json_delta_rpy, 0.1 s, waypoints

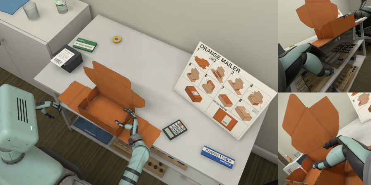R 498 -100 830, 3 100 0, 100 -3 8, 58, tips 16 8 106, 17 76 107, 7 80 105. L 377 235 722, 6 -58 -81, -84 41 -35, 33, tips 13 -16 104, 18 -62 106, 4 -62 105. Base. Camera 8 -496 1989, 47 29 -84, 52 -85 0

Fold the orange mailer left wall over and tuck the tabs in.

{"right": {"position": {"x": 0.4, "y": -0.3, "z": -3.9}, "rotation": {"roll": 0.2, "pitch": 0.7, "yaw": 0.1}, "grip": 0.82, "thumb": {"thumb_x": -3.0, "thumb_y": -7.4, "thumb_z": -1.0}, "index": {"index_x": 0.0, "index_y": 3.2, "index_z": -1.0}, "middle": {"middle_x": -3.1, "middle_y": 0.6, "middle_z": 0.0}}, "left": {"position": {"x": 28.9, "y": 29.4, "z": -10.0}, "rotation": {"roll": -7.4, "pitch": 5.2, "yaw": 9.6}, "thumb": {"thumb_x": 0.1, "thumb_y": 0.4, "thumb_z": 0.1}, "index": {"index_x": 0.0, "index_y": -0.3, "index_z": 0.0}, "middle": {"middle_x": 0.4, "middle_y": -0.3, "middle_z": 0.3}}, "base": {"forward": -0.1, "left": 0.0, "turn_left": 0.0}}
